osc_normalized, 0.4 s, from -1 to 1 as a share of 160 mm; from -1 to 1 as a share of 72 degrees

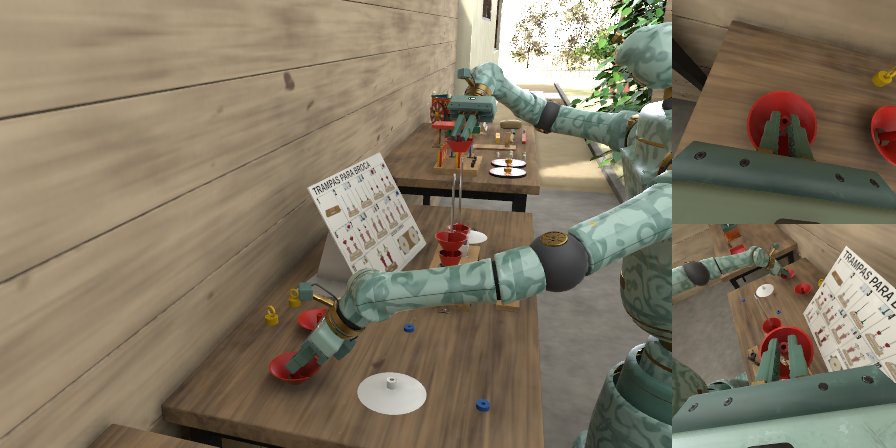R 549 -96 1100, 20 78 -59, 97 -26 -1, 13. L 756 496 786, 68 2 -74, 0 -100 -2, 13. Base. Camera 411 1286 1344, 30 -90 -33, -95 -31 -2

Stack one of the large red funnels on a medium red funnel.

[0.301, -0.117, 0.017, 0.000, 0.000, 0.000, 0.82, 0.000, 0.000, 0.000, 0.000, 0.000, 0.000, 0.83, 0.000, 0.000, 0.000]
